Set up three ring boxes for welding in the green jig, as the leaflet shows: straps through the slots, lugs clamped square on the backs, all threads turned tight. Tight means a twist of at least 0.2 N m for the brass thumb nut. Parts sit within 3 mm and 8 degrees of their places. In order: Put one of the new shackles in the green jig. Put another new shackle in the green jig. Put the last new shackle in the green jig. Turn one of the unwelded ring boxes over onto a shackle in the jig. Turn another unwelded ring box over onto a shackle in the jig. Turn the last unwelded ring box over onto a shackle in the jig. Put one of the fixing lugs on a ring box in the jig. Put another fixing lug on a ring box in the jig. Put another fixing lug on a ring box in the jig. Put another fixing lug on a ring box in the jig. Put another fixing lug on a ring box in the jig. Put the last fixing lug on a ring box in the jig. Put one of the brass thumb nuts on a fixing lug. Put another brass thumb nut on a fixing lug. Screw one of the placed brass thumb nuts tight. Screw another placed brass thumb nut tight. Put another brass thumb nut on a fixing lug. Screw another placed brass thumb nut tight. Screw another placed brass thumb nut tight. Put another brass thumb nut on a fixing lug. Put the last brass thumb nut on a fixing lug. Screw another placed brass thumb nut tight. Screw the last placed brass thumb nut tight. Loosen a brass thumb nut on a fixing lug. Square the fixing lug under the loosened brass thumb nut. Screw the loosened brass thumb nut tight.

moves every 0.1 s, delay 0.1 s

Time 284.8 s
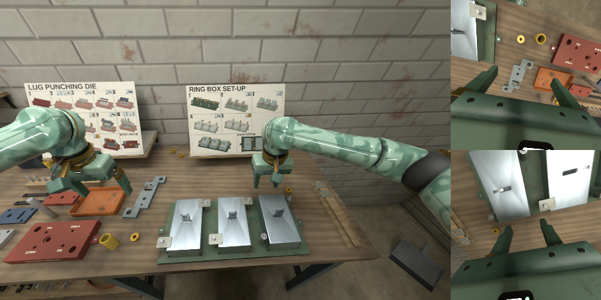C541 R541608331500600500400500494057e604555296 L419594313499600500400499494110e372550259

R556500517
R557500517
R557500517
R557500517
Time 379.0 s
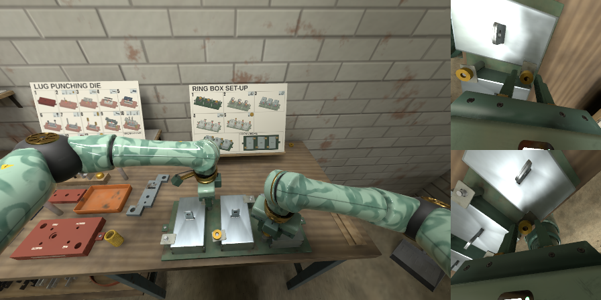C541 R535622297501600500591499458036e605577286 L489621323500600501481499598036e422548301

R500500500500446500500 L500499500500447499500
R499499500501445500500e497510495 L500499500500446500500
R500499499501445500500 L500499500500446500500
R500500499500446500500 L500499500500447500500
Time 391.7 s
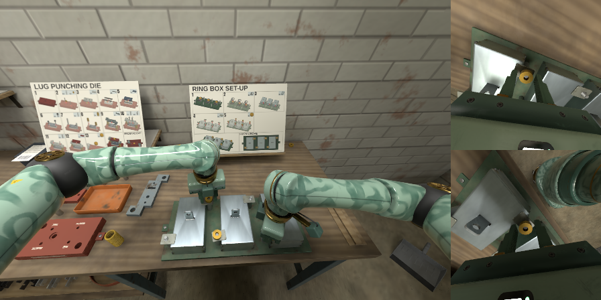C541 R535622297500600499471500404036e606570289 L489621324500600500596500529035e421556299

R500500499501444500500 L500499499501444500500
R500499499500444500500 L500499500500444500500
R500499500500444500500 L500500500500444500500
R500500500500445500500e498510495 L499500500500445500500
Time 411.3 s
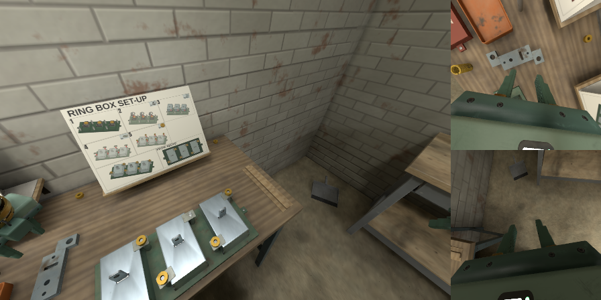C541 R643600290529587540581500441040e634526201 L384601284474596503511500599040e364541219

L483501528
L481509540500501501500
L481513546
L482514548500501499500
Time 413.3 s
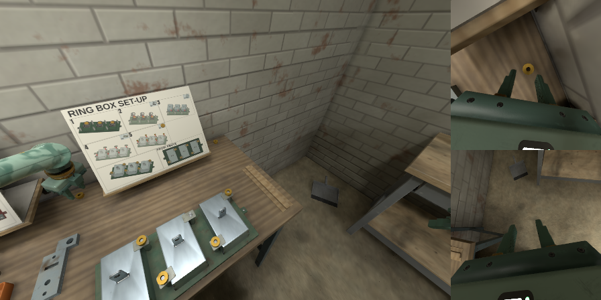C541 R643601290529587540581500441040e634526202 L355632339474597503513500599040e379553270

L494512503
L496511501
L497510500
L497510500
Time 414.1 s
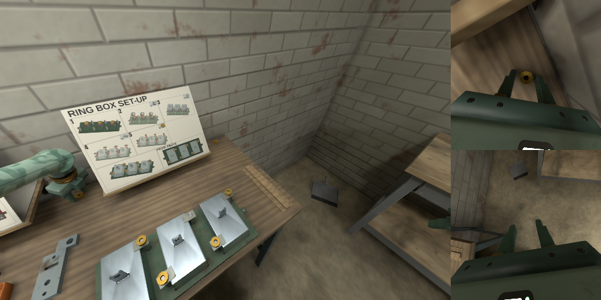C541 R643601290529587540581500441040e634526201 L352639340475597503513500599040e383558274

hold
L500500500
hold
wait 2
L505490497
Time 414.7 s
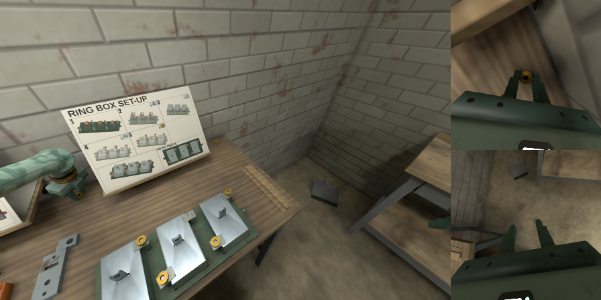C541 R643601290529587540581500441040e634526202 L352639340474597503513500599026e383558274

L511478494
L517465491500500499500e481475482
L522457488
L526456482
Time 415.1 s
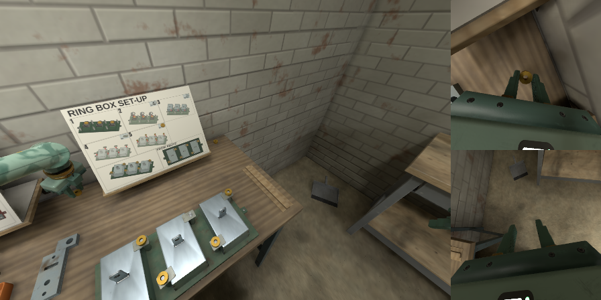C541 R643600290529587540581500441040e634525201 L358628337474597504513499599026e378551268

L528462475499500498500
L529472466
L529480458
L529484455
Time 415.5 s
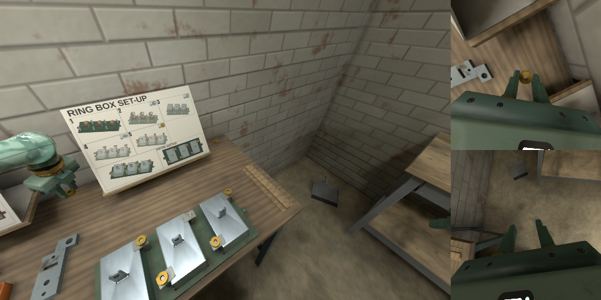C541 R643600290529587540581500441040e634526201 L369613325475597505514499599026e370543256

L529486454
L530486455498499499500
L529485454
L521484453
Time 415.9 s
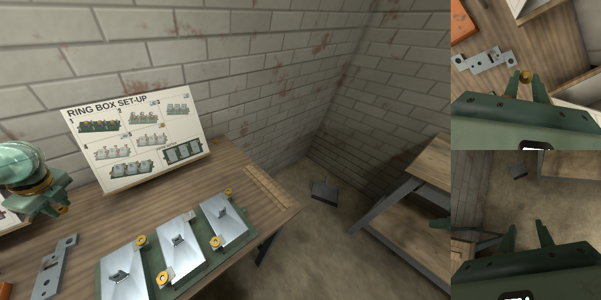C541 R643600290529587540581500441040e634526201 L382606305475597504513499599026e365541240

L511485455
L504490463499500500500
L501496474499500501500
L500499487
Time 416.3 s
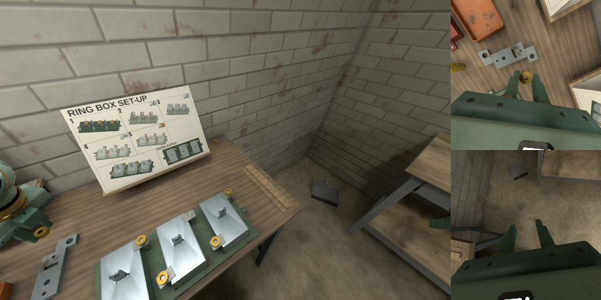C541 R643600290529587540581500441040e634526202 L386601288475597504513499599026e364540225

hold
hold
hold
hold
B500499504
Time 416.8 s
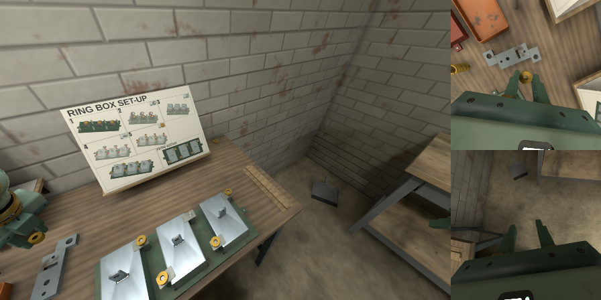C541 R643600290529587540581500441040e634526201 L386601286474597503513500599026e364540222

B500498513
B500497522
B500496531
B500495540
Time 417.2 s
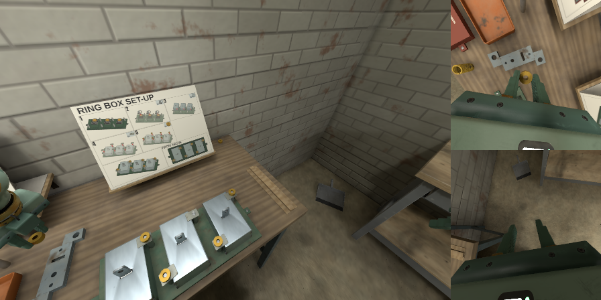C541 R643600290529587540581500441040e633526200 L386601286474597503513500599026e364540224

B500494548
B500492556
B500491561
B500491567
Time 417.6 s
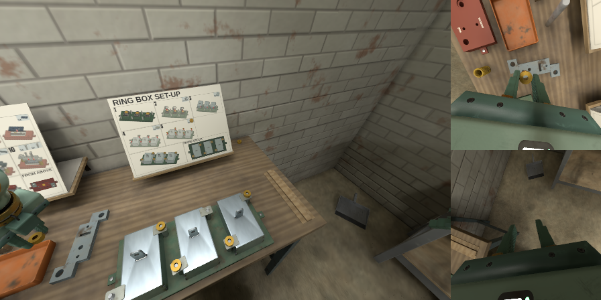C541 R643600290529587540581500441040e633526198 L386601286474597503513500599026e364540225

B501490573
B501489577
L500500500 B500489579
B500489581
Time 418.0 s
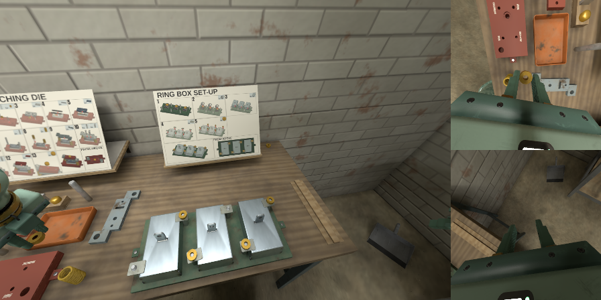C541 R643600290529587540581500441040e633526197 L386601286474597503513500599026e364540226

B500489581
B501489581
B501489580
B500489577
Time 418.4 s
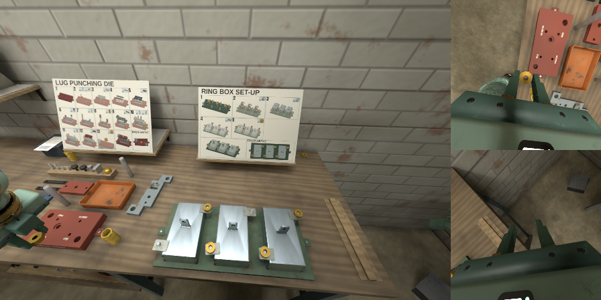C541 R643600290529587540581500441040e633526197 L386601286474597503513500599026e364540226

B500490572
B500491567
B500492563
B500492556
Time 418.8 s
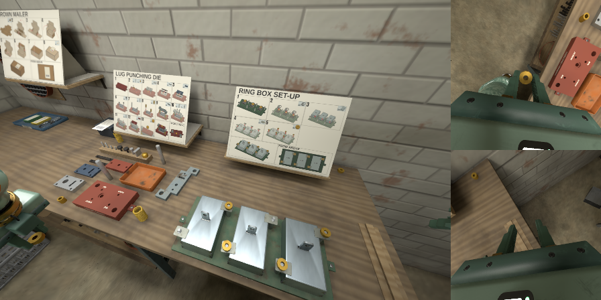C541 R643600290529587540581500441040e633526198 L386601286474597503513500599026e364540225

B500493548
B500495541
B500496533
B500497523
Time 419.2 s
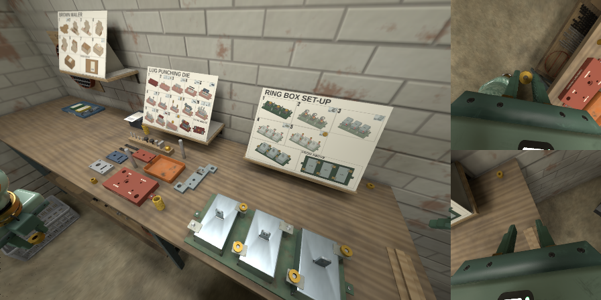C541 R643600290529587540581500441040e633526200 L386601286474597503513500599026e364540224

B500498513
hold
hold
hold
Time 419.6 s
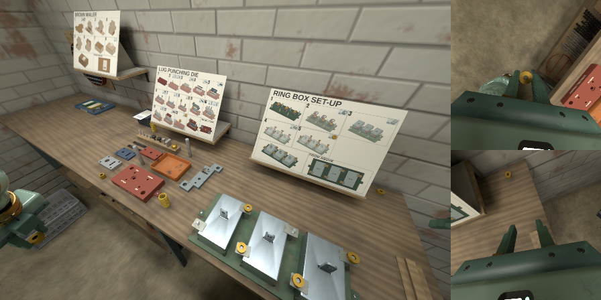C541 R643600290529587540581500441040e634526201 L386601286474597503513500599026e364540222

R504502513
R509504527
R514507541500501500500
R517508550
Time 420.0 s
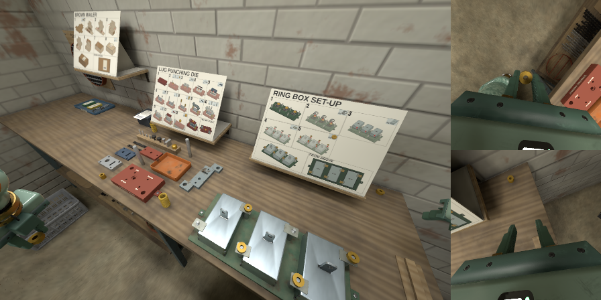C541 R646602298529587540581500441040e636527207 L386601286474597503513500599026e364540222

R518508555500502500500
R518509556
R519515552500501499500
R519523547
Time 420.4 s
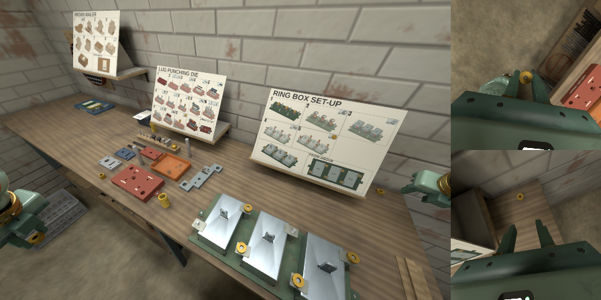C541 R654606321530587539579500439040e641535228 L386601286474597503513500599026e364540222

R519534538501501499500
R518542527
R514538518
R510527511
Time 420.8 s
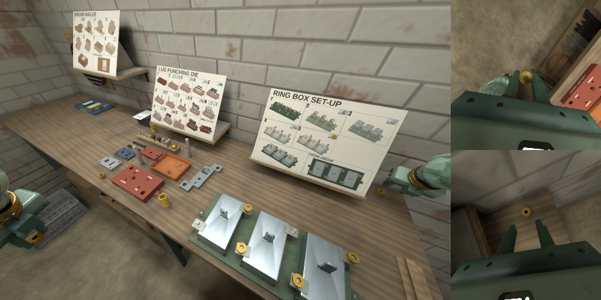C541 R661621336530587539579500438040e639545247 L386601286474597503513500599026e364540222

R506514505
R502504501
hold
hold
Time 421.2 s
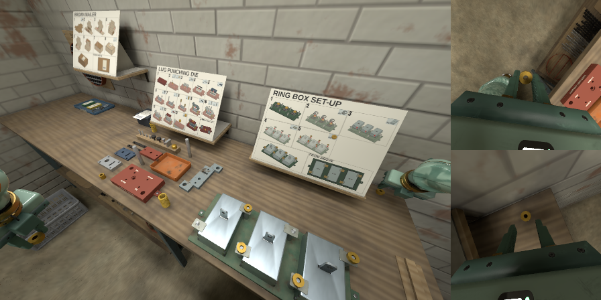C541 R663627338531587539579500438040e638548252 L386601286474597503513500599026e364540222

hold
hold
R500499500
hold
R500500501
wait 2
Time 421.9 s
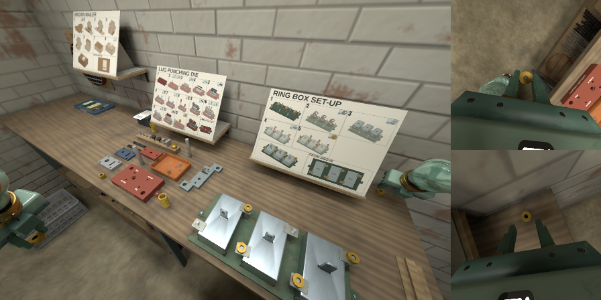C541 R663627339531587539579500438040e638549252 L386601286474597503513500599026e364540222

hold
R503507503
R506514506e496506512
R507517507e495507514
R507515507e494507513
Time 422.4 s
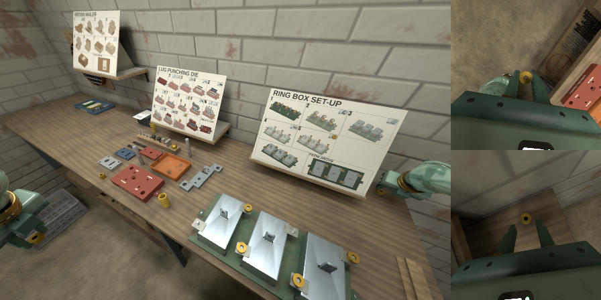C541 R665631340531587539579500438040e637550255 L386601286474597503513500599026e364540222

R505512505
R504510504
R504510504
R504509504
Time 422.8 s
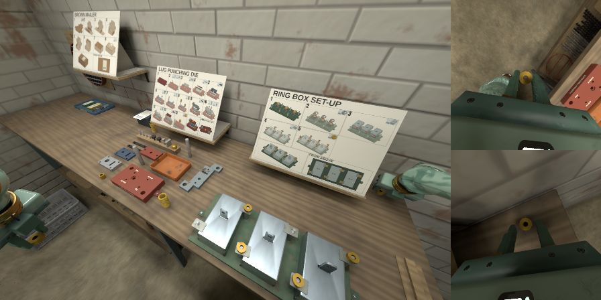C541 R667637343531587539579500438040e634553260 L386601286474597503513500599026e364540222

R502506503
hold
hold
R500499499500500500460
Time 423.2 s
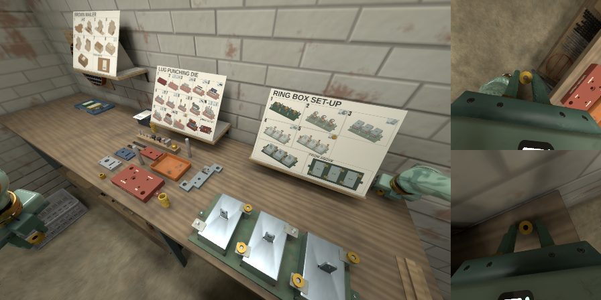C541 R668639344531587539579500438040e633555262 L386601286474597503513500599026e364540222

hold
hold
hold
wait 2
R497488496
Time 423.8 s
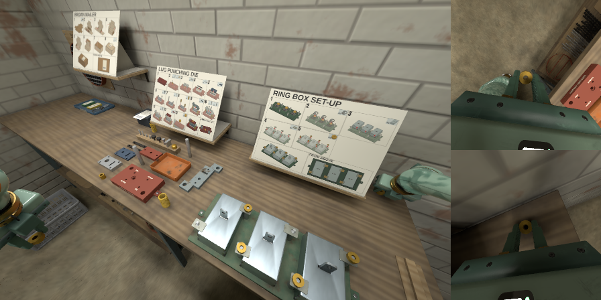C541 R668639344531587539579500438024e633555262 L386601286474597503513500599026e364540222

R494475492
R491462487
R488453484
R487449482
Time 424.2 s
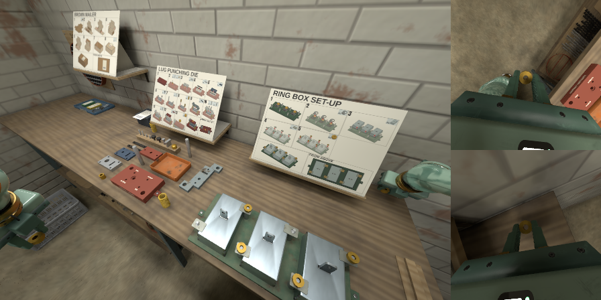C541 R666629341531587539579500438024e637550256 L386601286474597503513500599026e364540222

R486450480
R485458472
R484467462
R483480453
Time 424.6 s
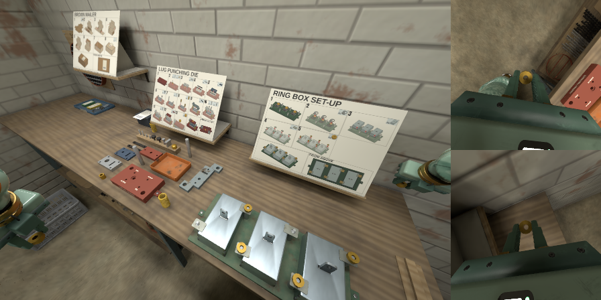C541 R659609331531586539579500438024e641541241 L386601286474597503513500599026e364540222

R483489447e498482452
R483494446e495485451
R483494446e491484451
R483495447e487483453
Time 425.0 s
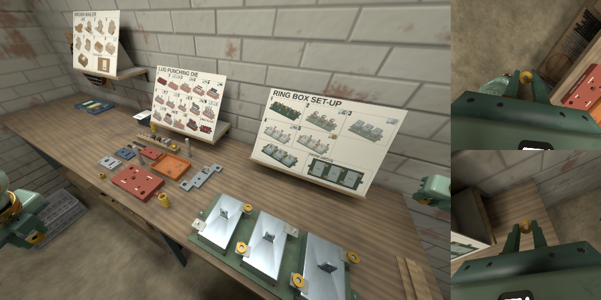C541 R652603310531586539579500438024e640533220 L386601286474597503513500599026e364540222

R484496449e484485455
R487496461e485488464
R491497472e488491475
R496499485
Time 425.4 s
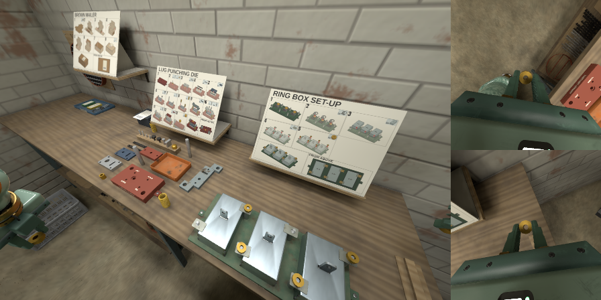C541 R646601290531586540579500438024e634527202 L386601286474597503513500599026e364540222

hold
R500500499
hold
hold
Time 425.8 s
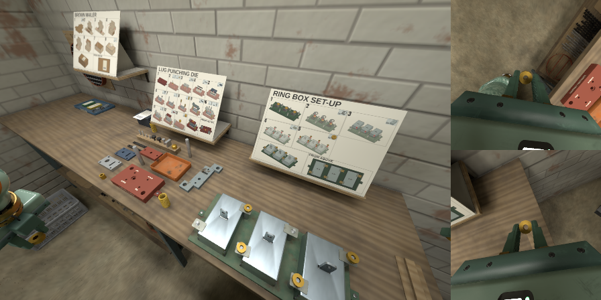C541 R644601286531587539579500438024e632526198 L386601286474597503513500599026e364540222

B499502493
B498506480
B497510466
B497514453
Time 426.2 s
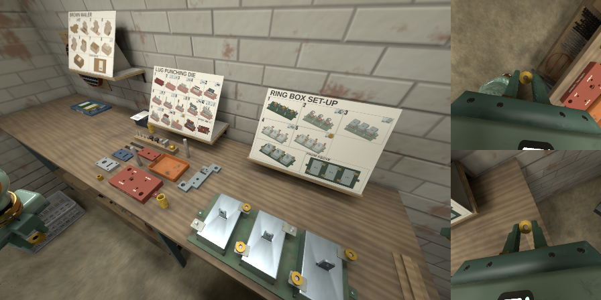C541 R644601286531587539579500438024e632526198 L386601286474597503513500599026e363540222

B496518443
B495521434
B495521429
B495522426
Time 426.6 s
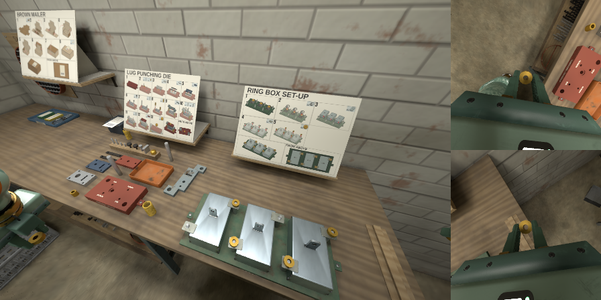C541 R644601286531587539579500438024e632526198 L386601286474597503513500599026e364540222

B495522428
B495521432
B495519439
B496516449
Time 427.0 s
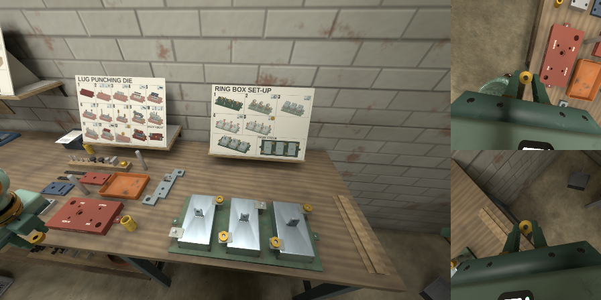C541 R644601286531587539579500438024e632526198 L386601286474597503513500599026e364540222

B497511462
B498507476
B499503489
hold
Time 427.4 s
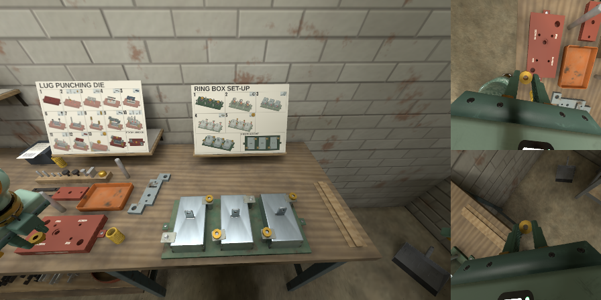C541 R644601286531587539579500438024e632526198 L386601286474597503513500599026e364540222

hold
hold
hold
R511499505 L508500500500491500500
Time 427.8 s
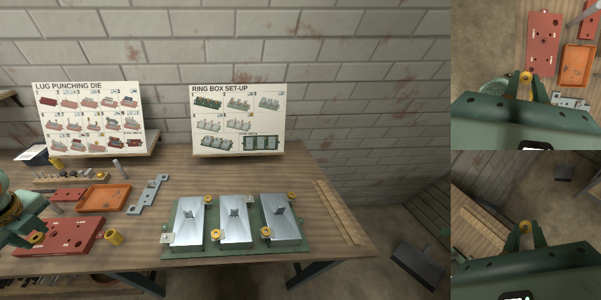C541 R644601286531587539579500438024e632526198 L386601286474597503513500599026e364540222

R525500512 L517501501500481500500
R538501519e508505516 L526501503499472501500
R539500524500498500500e509508519 L532502503499465500500
R513501526500491500500e508507518 L534502503500461500500
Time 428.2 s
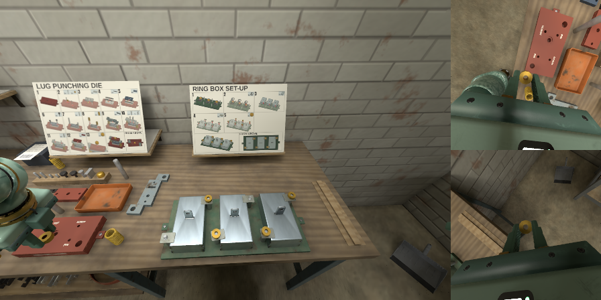C541 R654601291530587539579500438024e634526203 L392602287474597497488500599026e364540231

R481502526501485499500e506506514 L535502503500460500500
R457502522501482499500e505506511 L536502503500459500500
R445503517500481500500e504505510 L537502504500459500500
R442504514500481500500e504504511 L537502504500460500500
